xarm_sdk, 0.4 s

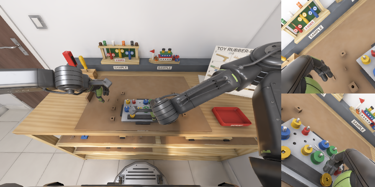R 368 -66 54, 0 -3 -100, 100 -3 0, 31, tips 15 23 124, 24 70 125, 6 70 125, -10 41 58, -22 40 53. L 430 193 128, 0 1 -100, -100 6 0, 34, tips 16 -22 124, 24 -71 125, 6 -71 125, -10 -40 66, -21 -39 59. Base. Head 0 46. Camera 102 1 493, 69 0 -72, 0 -100 0
right.set_servo_cartesian([368.2, -66.1, 54.4, 179.7, 1.5, 88.2])
right.set_gripper_position(278)
right.move_thumb(15.1, 23.4, 124.1)
right.move_index(23.8, 69.5, 125.1)
right.move_middle(6.1, 70.1, 125.3)
right.move_ring(-9.7, 41.0, 58.4)
right.move_little(-21.6, 40.2, 52.9)
left.set_servo_cartesian([430.0, 192.6, 127.5, 179.9, 0.5, -93.2])
left.set_gripper_position(301)
left.move_thumb(15.5, -22.3, 124.2)
left.move_index(23.6, -71.4, 125.0)
left.move_middle(6.2, -71.2, 124.8)
left.move_ring(-9.7, -40.4, 65.7)
left.move_little(-21.0, -39.0, 59.3)
base.move(0.0, 0.0, 0.0)
head.move(0.1, 46.0)

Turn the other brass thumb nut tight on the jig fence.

right.set_servo_cartesian([368.4, -68.6, 54.3, 180.7, 1.4, 134.0])
right.set_gripper_position(279)
right.move_thumb(15.3, 23.3, 124.1)
right.move_index(23.8, 70.0, 125.0)
right.move_middle(6.0, 70.3, 125.2)
right.move_ring(-9.7, 40.8, 63.3)
right.move_little(-21.3, 39.2, 58.0)
left.set_servo_cartesian([430.3, 192.4, 127.2, 179.9, 0.5, -93.2])
left.set_gripper_position(299)
left.move_thumb(15.4, -22.5, 124.2)
left.move_index(23.6, -71.7, 125.0)
left.move_middle(6.1, -71.5, 124.9)
left.move_little(-21.6, -39.1, 58.9)
base.move(0.0, 0.1, 0.0)
